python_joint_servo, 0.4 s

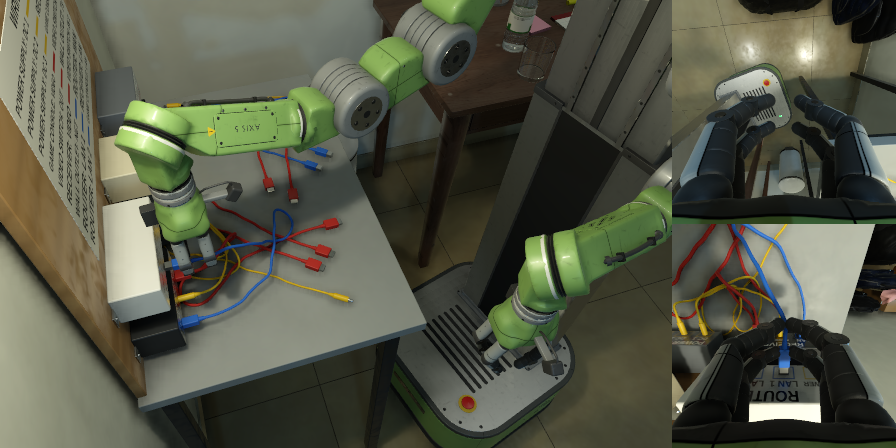R joints -3 29 38 44 123 145 47, 627 -169 148, -1 1 -100, 20 98 1, 0, tips 18 -6 147, 18 9 148, -18 12 146, -18 -11 145. L joints 1 -61 62 105 131 133 -70, 278 198 50, 0 -1 -100, 94 -35 0, 20, tips 18 18 147, 18 -18 147, -18 -18 147, -18 18 147. Torso joints 699. Base. Camera 708 364 841, -34 -53 -78, -84 54 0
right.servo_j([-0.046, 0.503, 0.662, 0.772, 2.153, 2.524, 0.825])
right.gripper.move(0.000)
right.move_thumb(0.018, -0.006, 0.147)
right.move_index(0.018, 0.009, 0.148)
right.move_middle(-0.018, 0.012, 0.146)
right.move_ring(-0.018, -0.011, 0.145)
left.servo_j([0.009, -1.060, 1.074, 1.827, 2.290, 2.324, -1.226])
left.gripper.move(0.020)
left.move_thumb(0.018, 0.018, 0.147)
left.move_index(0.018, -0.018, 0.147)
left.move_middle(-0.018, -0.018, 0.147)
left.move_ring(-0.018, 0.018, 0.147)
torso.move(0.699)
base.move(0.000, 0.000, 0.000)

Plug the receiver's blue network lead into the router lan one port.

right.servo_j([-0.041, 0.550, 0.614, 0.757, 2.179, 2.489, 0.846])
right.move_thumb(0.018, 0.038, 0.109)
right.move_index(0.018, -0.046, 0.089)
right.move_middle(-0.018, -0.041, 0.095)
right.move_ring(-0.018, 0.040, 0.097)
left.servo_j([0.008, -1.057, 1.075, 1.823, 2.289, 2.326, -1.226])
left.move_thumb(0.018, 0.017, 0.147)
left.move_middle(-0.018, -0.017, 0.147)
